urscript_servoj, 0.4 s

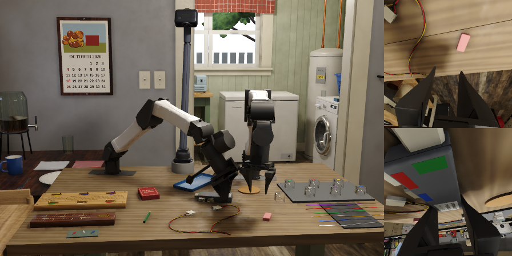R joints 58 53 56 41 77 -22, 345 195 15, 7 55 -84, -99 11 -1, 45. L joints 0 42 51 77 87 -12, 505 300 101, 18 -6 -98, 21 98 -2, 45. Camera 1764 222 537, -98 -10 -19, -10 99 0
servoj([1.0083, 0.9192, 0.9727, 0.7129, 1.3353, -0.3911]) # right
rq_move(102) # right
servoj([-0.0037, 0.7254, 0.8972, 1.3384, 1.5097, -0.2084]) # left
rq_move(102) # left

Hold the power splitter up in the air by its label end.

servoj([1.0069, 0.9173, 0.9397, 0.7606, 1.3353, -0.3767]) # right
rq_move(137) # right
